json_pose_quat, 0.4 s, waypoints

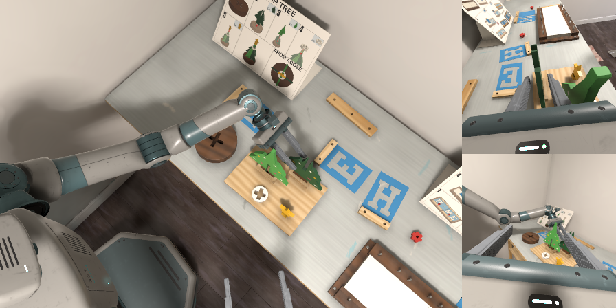R 425 -299 337, 50 86 -11, 86 -51 -3, 128. L 788 -98 142, 15 -80 -58, -98 -19 0, 42. Base. Camera 362 -295 1392, 20 26 -94, 78 -62 -1
{"right": {"position": [0.425, -0.299, 0.337], "rotation": [0.339, -0.651, -0.361, -0.575], "gripper": 0.128}, "left": {"position": [0.788, -0.098, 0.142], "rotation": [0.294, 0.685, -0.565, 0.354], "gripper": 0.042}, "base": [0.000, 0.000, 0.000]}

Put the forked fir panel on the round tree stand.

{"right": {"rotation": [0.338, -0.651, -0.361, -0.576]}, "left": {"position": [0.787, -0.098, 0.141], "gripper": 0.000}}
